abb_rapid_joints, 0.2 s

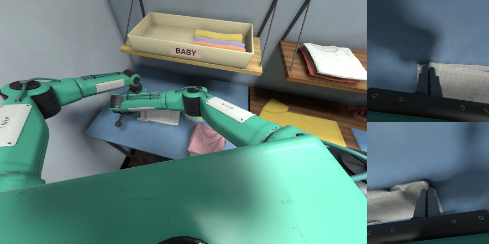R joints 65 -16 -95 54 51 -83 98, 591 195 30, 27 -15 -95, 37 93 -4, 2. L joints 80 23 -109 67 91 -64 -156, 691 160 30, -1 -2 -100, -36 -93 2, 2. Torso joints 672. Base. Camera 123 -10 686, 49 -9 -87, -18 -98 0
T_ROB_R: MoveAbsJ [65.3,-16.4,-95.0,54.3,51.3,-82.6,98.1], vmax, fine, tool0;
T_ROB_R: g_MoveTo 2.0;
T_ROB_L: MoveAbsJ [79.7,22.9,-109.1,66.7,91.2,-64.3,-156.1], vmax, fine, tool0;
T_ROB_L: g_MoveTo 1.8;
Set_torso [672.1];
Set_base [0.0,0.0,0.0];

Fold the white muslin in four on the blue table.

T_ROB_R: MoveAbsJ [64.4,-18.0,-95.2,51.1,50.9,-81.1,97.2], vmax, fine, tool0;
T_ROB_R: g_MoveTo 3.0;
T_ROB_L: MoveAbsJ [78.8,22.8,-109.0,65.3,91.1,-63.8,-157.3], vmax, fine, tool0;
T_ROB_L: g_MoveTo 2.9;
Set_base [0.1,0.0,0.0];
